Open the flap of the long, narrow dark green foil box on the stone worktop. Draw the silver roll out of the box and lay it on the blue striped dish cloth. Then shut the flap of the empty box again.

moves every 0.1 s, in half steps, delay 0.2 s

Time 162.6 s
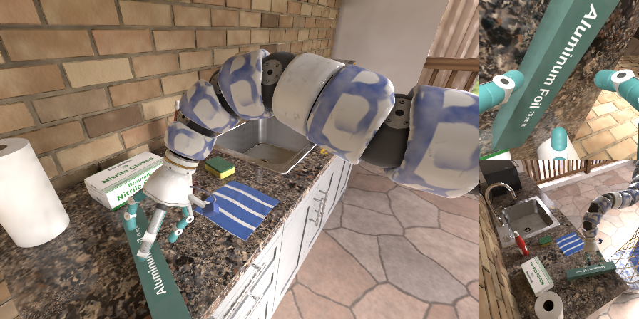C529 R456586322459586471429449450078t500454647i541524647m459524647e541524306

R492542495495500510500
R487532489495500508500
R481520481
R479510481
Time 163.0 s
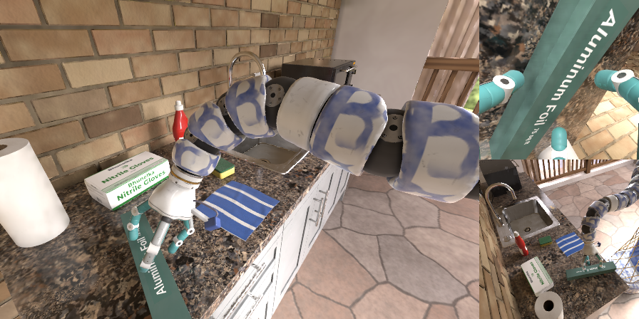C529 R456594322455583468432444452078t500454647i541524647m459524647e544529309

R483502487
R489496491
R495486492
R498476494
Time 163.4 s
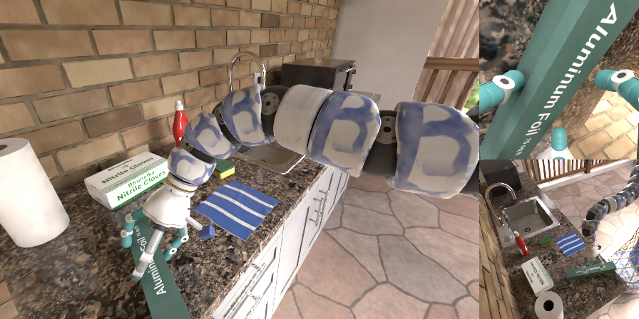C529 R453595320453582467433443453078t500453647i541524647m459524647e543530311

R498466494
R496460494t500501499
R491458493
R487458491
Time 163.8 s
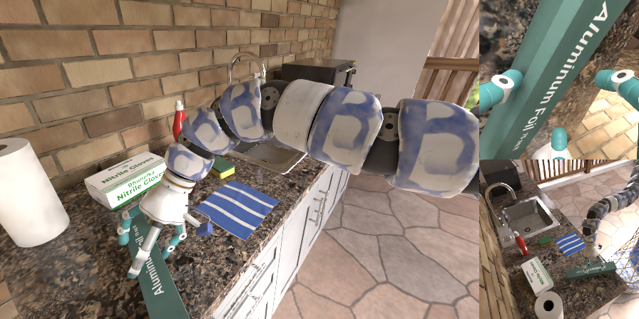C529 R452592319453582467433442453078t500452647i541524647m459524647e543529310

R483462487t500502500
R481466483
R479470481
R479474479e484492495
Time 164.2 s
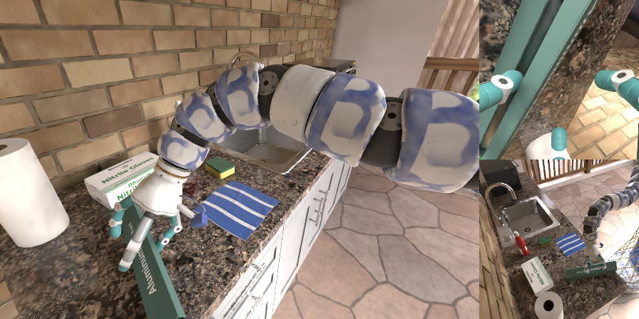C529 R450586318453582467433442453078t500453646i541524647m459524647e541525308

R483480485t500499500
hold
R498496494
hold
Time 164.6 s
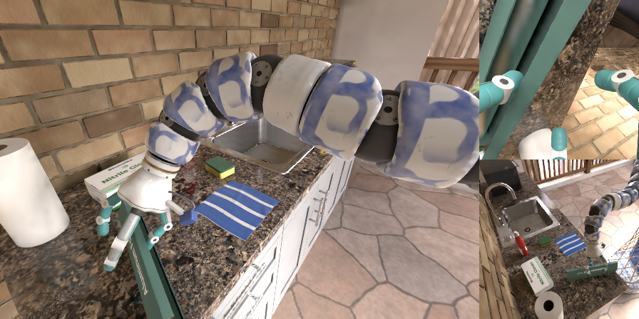C529 R447582316453582467433442453078t500453646i541524647m459524647e539523308

hold
hold
hold
R500498498
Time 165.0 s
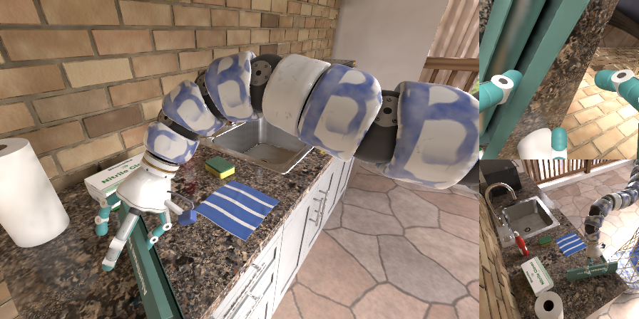C529 R447582315453582467433442453078t500453646i541524647m459524647e539523308

R500500498502500498500t500512500i490494500m510494500
R502504500504500496500
R504508500507500491500t500512500i489494500m511494500
R504508502507500489500t500512500i489494500m511494500
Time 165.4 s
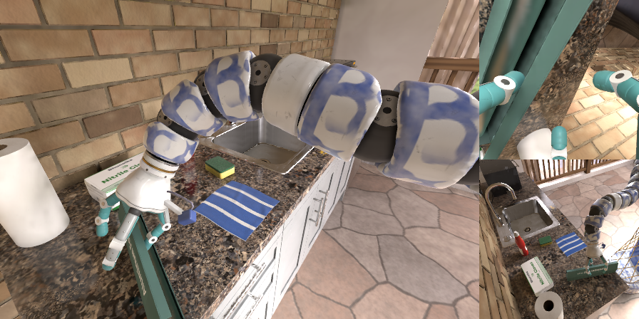C529 R447582315453582467433443453068t500458647i537521647m463521647e539523308

R504508502509500489500t500512500i489494500m511494500
R504506504509502489500t500512500i489493500m511493500
R504504500509502489500t500512500i489493500m511493500
R502504498509502487500t500504499i494496498m506496498
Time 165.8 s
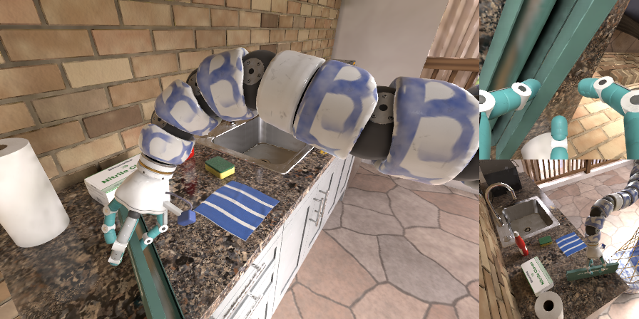C529 R447584316458586470430448450039t500473647i524514647m476514647e537522308

R502504498509500487500t500514494i482490491m518490491
R500502498507500487500t500522488i473485481m527485481
R500502498507500487500t500523487i473485480m527485480
R498498498507500489500t500516491i483489487m517489487
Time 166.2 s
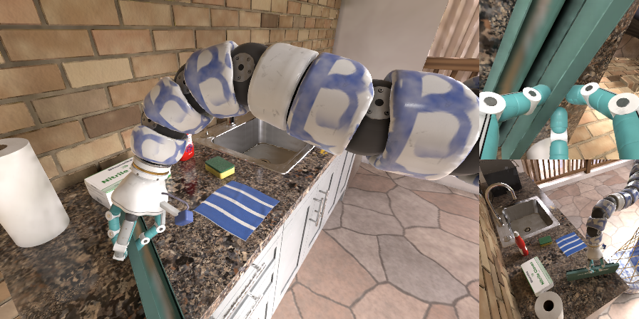C529 R448585316463589475427455449009t500486644i510506643m490506643e535521307

R502494500507500491500t500513493i486491490m514491490
R508486503t500511495i487492492m513492492
R515482507t500510496i489492493m511492493
R521478511500500502500t500509496i490493494m510493494
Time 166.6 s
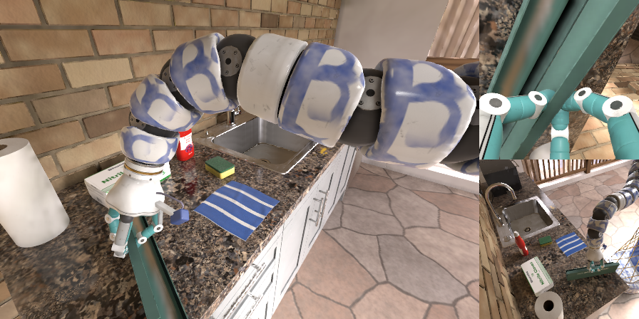C529 R448585316468592478424461447000t500490642i506504641m495504641e532518307

R525478516496500504500t500507497i493494495m508494495
R527480518495500508500t500504498i496496497m505496497
R533488520491500511500t500502499i498498499m502498499
R538492521489500515500t500501500i500499500m500499500
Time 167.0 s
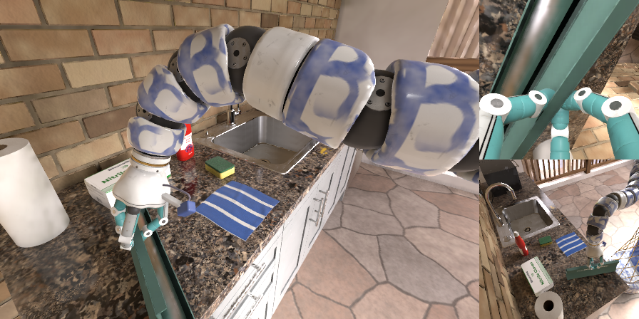C529 R451582319467592478425460447001t500489644i506505642m494505642e533518305

R540494527487500519500t500499500i502500500m498500500
R540498527485500521500t500499501i503500501m497500501
R538502525485500521500t500498500i503501501m496501501
R536504524485500521500t500502500i500499501m500499501
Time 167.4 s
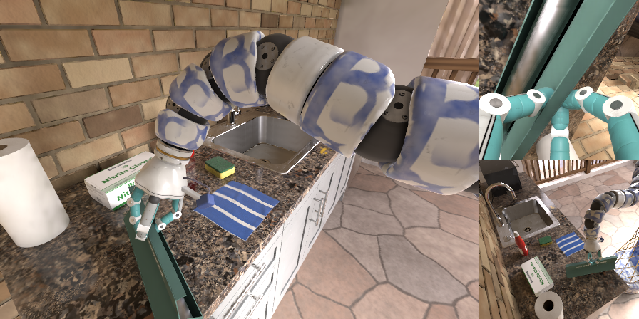C529 R456580322460587472428451450005t500487644i508505643m493505643e538521304

R534506522485500521500i499499500m501499500
R533510520485500521500t500505498i496497498m504497498
R533512520485500521500t500503499i498498499m502498499
R531514520485500521500i500499500m501499500
